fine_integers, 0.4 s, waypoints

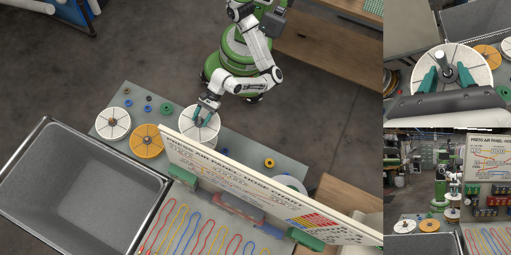R 905 54 321, 78 -11 -62, -14 -99 0, 49. Base. Camera 1382 264 1548, -33 -17 -93, -44 90 -1
90525,5442,32102,27630,-1897,13472,4868,0,0,0

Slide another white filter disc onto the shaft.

90603,5482,20502,27665,-1900,13457,3870,-12,0,1
